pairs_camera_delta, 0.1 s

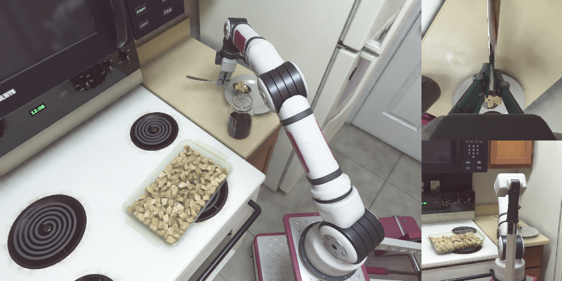R 47 -232 1136, -15 51 85, 2 -85 52, 9. Camera 1780, 0 -58 -81

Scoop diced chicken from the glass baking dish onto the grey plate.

position x=+7 y=-13 z=-5 rotation rx=+0.4 ry=-4.6 rz=+8.2 grip=-8
